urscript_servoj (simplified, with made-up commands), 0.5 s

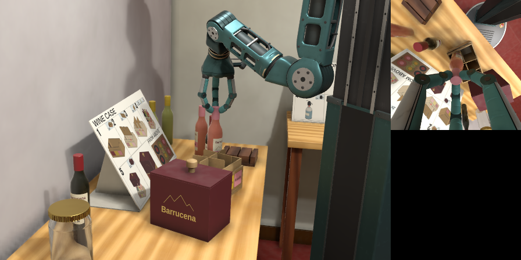R joints 59 -4 124 -31 -92 -136, 184 -287 242, 0 -1 -100, 38 92 -1, 17, tips 0 -17 151, 14 8 151, -15 8 152. Torso joints 839. Base. Camera 760 811 537, -41 -87 -28, -91 42 2
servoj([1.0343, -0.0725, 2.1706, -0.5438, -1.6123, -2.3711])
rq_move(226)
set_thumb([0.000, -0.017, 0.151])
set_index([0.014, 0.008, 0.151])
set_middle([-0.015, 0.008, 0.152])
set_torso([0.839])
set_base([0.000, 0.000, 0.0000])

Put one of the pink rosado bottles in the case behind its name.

servoj([1.0353, -0.1115, 2.0444, -0.5496, -1.4748, -2.2792])
rq_move(251)
set_thumb([0.000, 0.003, 0.141])
set_index([-0.011, -0.006, 0.135])
set_middle([0.011, -0.006, 0.134])
set_base([0.000, 0.000, 0.0002])
